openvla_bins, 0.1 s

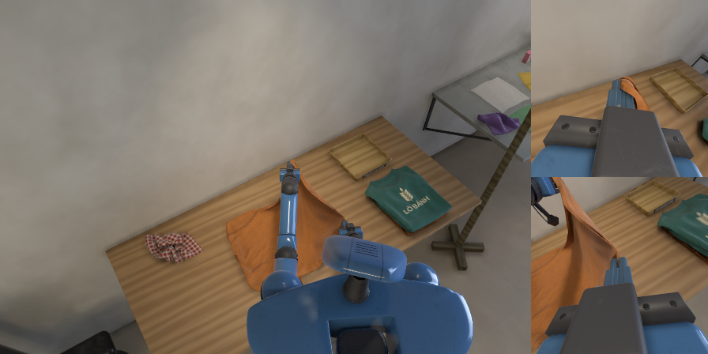R 348 207 1966, -6 -34 94, 100 -9 3, 3. L 121 -60 2202, 6 -53 85, 100 2 -6, 2. Base. Camera 2741, -3 -64 -77

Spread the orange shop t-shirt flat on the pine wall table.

128 128 128 128 128 128 1 128 128 128 128 128 128 0 128 128 128
